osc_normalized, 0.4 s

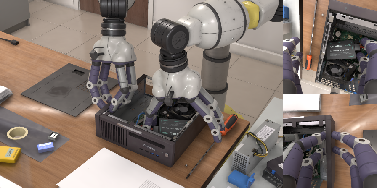R 1000 116 80, 30 22 -93, 10 -98 -20, 9, tips 29 -19 234, 29 16 232, -29 19 232, -29 -7 232. L 938 369 63, -11 16 -98, 31 -93 -19, 202, tips 30 116 234, 29 -115 234, -29 -116 235, -29 115 234. Camera 1924 924 930, -67 -50 -55, -61 79 2

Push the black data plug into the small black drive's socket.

[0.000, 0.000, 0.000, 0.000, 0.000, 0.000, 1.00, 0.000, 0.000, 0.000, 0.000, 0.000, 0.000, -0.003, 0.007, 0.008, 0.000, 0.000, 0.000, -0.011, 0.003, 0.012, 0.008, -0.017, -0.012, -0.99, -0.004, -0.007, 0.004, 0.000, 0.000, 0.000, 0.000, 0.000, 0.000, 0.000, 0.000, 0.000]
